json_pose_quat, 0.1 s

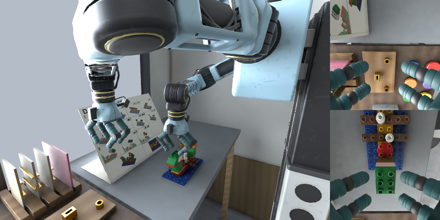R 280 154 108, 0 -1 -100, -100 1 0, 38, tips 19 -27 112, 19 27 112, -19 27 112, -19 -27 112. L 402 351 191, 0 0 -100, -100 1 0, 41, tips 19 28 113, 19 -28 113, -19 -28 113, -19 28 113. Base. Camera 11 646 421, 52 -81 -26, -84 -54 0
{"right": {"position": [0.280, 0.154, 0.108], "rotation": [0.003, 0.705, -0.709, 0.003], "gripper": 0.038, "thumb": [0.019, -0.027, 0.112], "index": [0.019, 0.027, 0.112], "middle": [-0.019, 0.027, 0.112], "ring": [-0.019, -0.027, 0.112]}, "left": {"position": [0.402, 0.351, 0.191], "rotation": [0.001, 0.702, -0.712, 0.000], "gripper": 0.041, "thumb": [0.019, 0.028, 0.113], "index": [0.019, -0.028, 0.113], "middle": [-0.019, -0.028, 0.113], "ring": [-0.019, 0.028, 0.113]}, "base": [0.000, 0.000, 0.000]}

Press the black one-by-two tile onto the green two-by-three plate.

{"right": {"position": [0.292, 0.130, 0.119], "rotation": [0.003, 0.671, -0.741, 0.002], "thumb": [0.019, -0.028, 0.112], "ring": [-0.019, -0.028, 0.112]}, "left": {"thumb": [0.019, 0.028, 0.112], "index": [0.019, -0.029, 0.113]}}
